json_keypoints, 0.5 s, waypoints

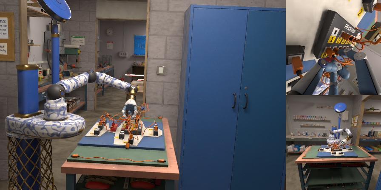R 462 265 95, 20 -66 -72, 14 -71 69, 33, tips 0 28 101, 20 11 146, -19 11 146. Base. Camera 1186 -1442 555, -34 93 -15, 93 35 4
{"arm": {"points": [437.6, 343.7, 182.1, 457.8, 283.4, 77.1, 465.4, 245.8, 113.3], "thumb": [0.0, 28.2, 101.0], "index": [19.6, 11.1, 145.7], "middle": [-19.4, 11.1, 145.6]}, "base": [0.0, 0.0, 0.000]}

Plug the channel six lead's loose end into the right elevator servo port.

{"arm": {"points": [435.7, 349.2, 193.0, 455.9, 289.1, 87.7, 463.4, 251.4, 124.0], "thumb": [0.0, 28.1, 99.7], "index": [19.9, 11.4, 146.6], "middle": [-19.7, 11.1, 146.5]}, "base": [-0.1, 0.4, 0.000]}
